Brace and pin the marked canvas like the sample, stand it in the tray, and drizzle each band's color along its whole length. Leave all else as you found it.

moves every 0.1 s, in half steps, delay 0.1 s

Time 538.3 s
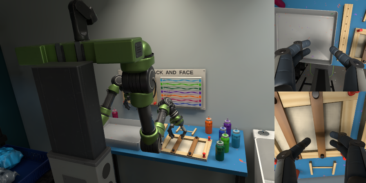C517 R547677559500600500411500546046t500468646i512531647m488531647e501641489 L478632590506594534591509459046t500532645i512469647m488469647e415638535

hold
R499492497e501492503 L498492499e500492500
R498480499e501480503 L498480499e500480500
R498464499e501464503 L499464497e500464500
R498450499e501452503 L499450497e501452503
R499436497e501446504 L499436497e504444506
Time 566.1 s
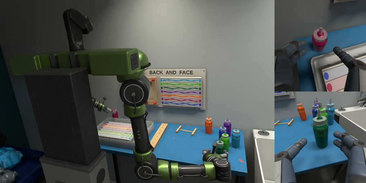C517 R591675502554526580583500444064t500459645i512540647m488540647e491653459 L426666666551568553572500431064t500541645i512460646m488460647e386633562

R499500497
hold
L502502501
L508512507
L517524518
L526540529
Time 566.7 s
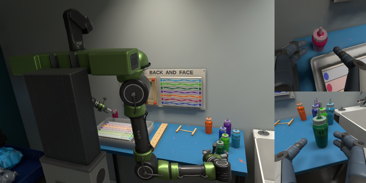C517 R591675501554526580583500444064t500459645i512540647m488540647e491653459 L427668666551568553572500431064t500541645i512460646m488460647e386632563

L533546536
L531544533
L525534527t500494500i500506500m500506500
L515520513t500488500i500512500m500512500
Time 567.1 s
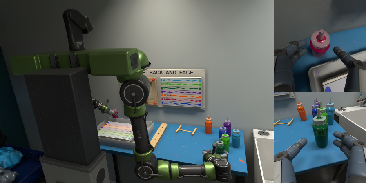C517 R591675502554526580583500444064t500459645i512540647m488540647e491653459 L432675672551568553572500431064t500541645i512460646m488460647e389626570

L505508504t500488500i500512500m500512500
Lt500488500i500512500m500512500
L499498497t500499500i500501500m500501500
Lt500497499i500501500m500503499
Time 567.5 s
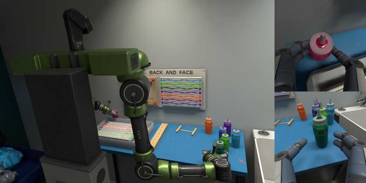C517 R591675501554526580583500444064t500459645i512540647m488540647e491653459 L433677674551568553572500431042t500530646i512471647m488470647e389625571

Lt500494498i500503499m500505498
Lt500493498
L499492497t500491498i500507498m500508498
L499476497
L499448497501500503500i500506499
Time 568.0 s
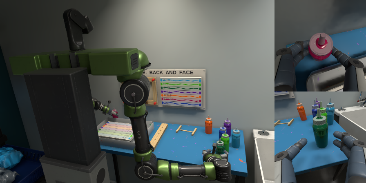C517 R591675502554526580583500444064t500459645i512540647m488540647e491653459 L433676674551568553572500431041t500529645i512472646m488470646e389625571

L501406498506502508500
L507378492512506521500
L525384474524512543500
L542412455534516565500
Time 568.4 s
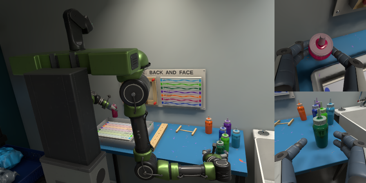C517 R591675502554526580583500444064t500459645i512540647m488540647e491653459 L434660673545570556569512429040t500529645i512472646m488470646e391627568

L560446439542520579500
L563468434544520584500
L566484431546522584500
L564492430546522584500
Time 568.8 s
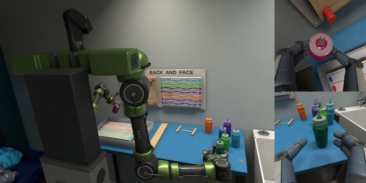C517 R591675501554526580583500444064t500459645i512540647m488540647e491653459 L444653663519569569545557431040t500529645i512472646m488470646e403634558

L564494430546522584500
L564496430546520584500
L563498430546520584500
L563498430546520584500
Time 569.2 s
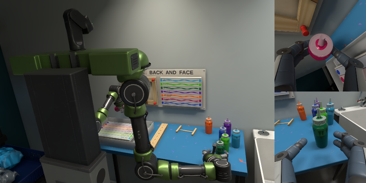C517 R591675501554526580583500444064t500459645i512540647m488540647e491653459 L454652652498553585501585447040t500529645i512472646m488471646e413639545

L562498432546522584500
R498498499 L561498434546522584500
L559500433546520586500
L558498432546520584500
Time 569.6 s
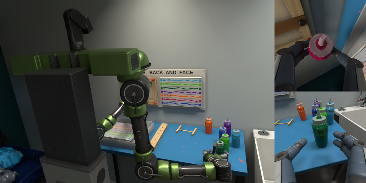C517 R591675501554526580583500444064t500459645i512540647m488540647e491653459 L465652641491525596453584473040t500529645i512472646m488471646e418642534

L558500432546520584500
L557498434546522584500
L556500436545522582500
L548506442542518572500
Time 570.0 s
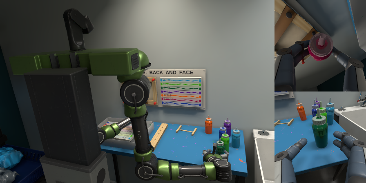C517 R591675501554526580583500444064t500459645i512540647m488540647e491653459 L475652630498496600416554500040t500529645i512472646m488471646e419644526

L534516459530514552500
L518522476518508529500
L505518491508504513500
hold
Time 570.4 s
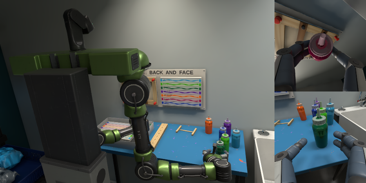C517 R591675501554526580583500444064t500459645i512540647m488540647e491653459 L480655625507483598406532512040t500529645i512472646m488471646e420645524

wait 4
L496498499
hold
hold
L482498509t500489497i500507498m500510498
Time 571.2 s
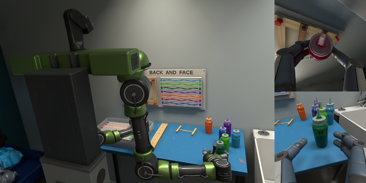C517 R591675501554526580583500444064t500459645i512540647m488540647e491653459 L480655625507483598406532512040t500529645i512472646m488471646e420645524

L465500518t500481494i500514496m500516496
L436500530t500475491i500518494m500521494
L412500537
L395498544i500519495m500522494
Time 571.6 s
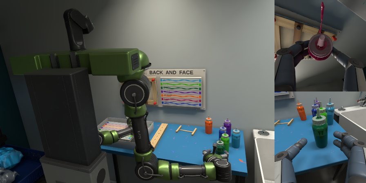C517 R591675501554526580583500445064t500459645i512540647m488540647e491653459 L472655629507483598406532512038t500527644i512473646m488471646e415647523

L388498546
L387498545
L388498546
L394498543
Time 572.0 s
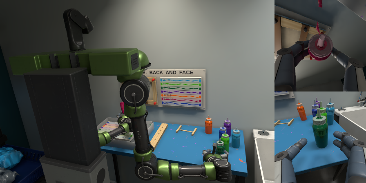C517 R591675501554526580583500445064t500459645i512540647m488540647e491653459 L454655637507483598406532513038t500527644i512473646m488471646e404650521

L399498541
L405498539
L409498536
L413498535
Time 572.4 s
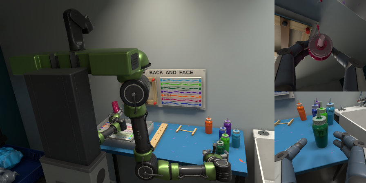C517 R591675501554526580583500445064t500459645i512540647m488540647e491653459 L438655644507483598406532513038t500527644i512473646m488471646e398651519

L414498533
L413498535
L413498535
L413498535
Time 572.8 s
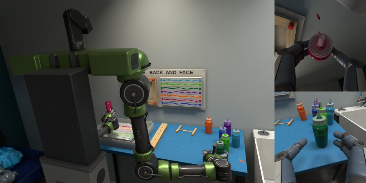C517 R591675501554526580583500445064t500459645i512540647m488540647e491653459 L423655650507483598406532513038t500527644i512473646m488471646e394652518

L416498534
L426498529
L440498523
L464498514
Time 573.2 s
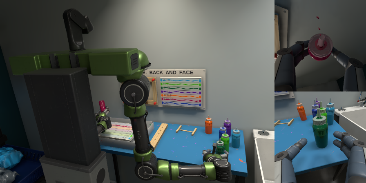C517 R591675502554526580583500445064t500459645i512540647m488540647e491653459 L411655656507482598406532513038t500527644i512474646m488471646e392652518

hold
L494498500
hold
hold
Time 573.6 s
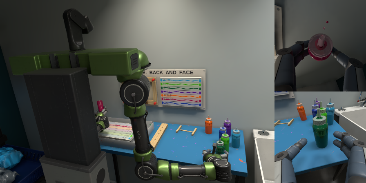C517 R591675502554526580583500444064t500459645i512540647m488540647e491653459 L409655657507483598406532513038t500527644i512474646m488471646e392652519

hold
hold
L501498498
hold
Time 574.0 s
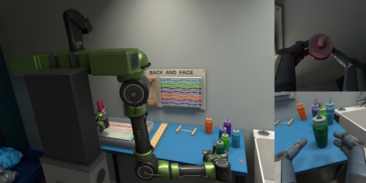C517 R591675502554526580583500444064t500459645i512540647m488540647e491653459 L409655657507483598406532512038t500527644i512473646m488471646e392652519

hold
hold
hold
hold
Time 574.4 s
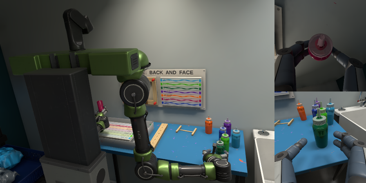C517 R591675502554526580583500444064t500459645i512540647m488540647e491653459 L409655657507483598406532512038t500527644i512473646m488471646e392652519

hold
hold
hold
hold
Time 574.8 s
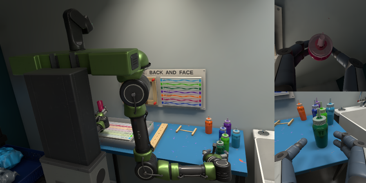C517 R591675502554526580583500444064t500459645i512540647m488540647e491653459 L409655657507483598406532512038t500527644i512473646m488471646e392652519

hold
hold
hold
hold
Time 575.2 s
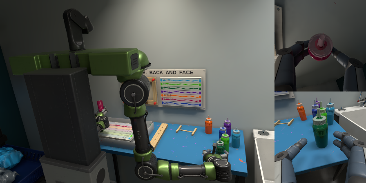C517 R591675502554526580583500444064t500459645i512540647m488540647e491653459 L409655657507483598406532512038t500527644i512473646m488471646e392652519

hold
hold
hold
hold
